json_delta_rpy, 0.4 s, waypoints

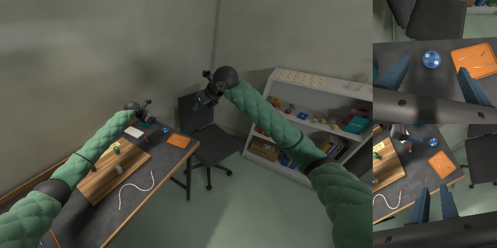R 736 -163 362, 48 31 -82, 49 -87 -5, 18. L 981 44 120, 31 -59 -74, -89 -46 0, 79. Camera 152 -16 744, 77 -12 -62, -16 -99 0

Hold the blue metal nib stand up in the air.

{"right": {"position": {"x": -0.6, "y": 0.1, "z": 0.5}}, "left": {"position": {"x": 10.9, "y": -21.0, "z": -45.5}, "rotation": {"roll": 1.7, "pitch": 0.6, "yaw": -1.7}}}
